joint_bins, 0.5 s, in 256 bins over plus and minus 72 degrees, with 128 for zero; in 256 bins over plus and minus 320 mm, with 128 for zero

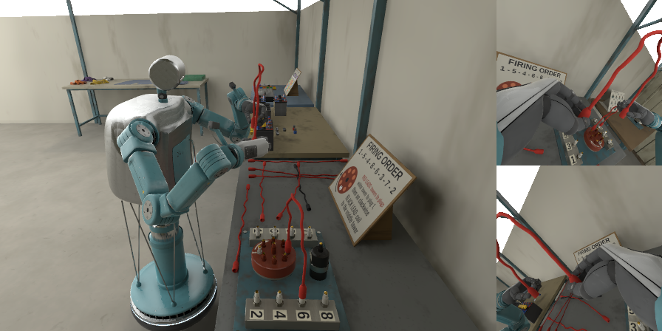R joints 52 41 11 89 106 -86 44, 511 -297 393, -17 97 -16, 99 17 0, 12, tips 16 32 124, 21 60 125, 4 60 126. L joints 67 12 -36 123 42 -76 101, 474 -74 393, 0 -95 -32, -100 0 0, 12, tips 15 -32 124, 21 -60 125, 5 -59 125. Torso joints 270. Base. Camera 646 -1150 699, -16 90 -41, 98 17 -2

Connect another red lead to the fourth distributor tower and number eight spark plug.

125 127 130 130 129 130 130 0 128 128 128 128 128 128 128 128 128 127 128 125 127 126 134 131 1 128 130 129 128 127 129 128 127 128 128 128 128 128
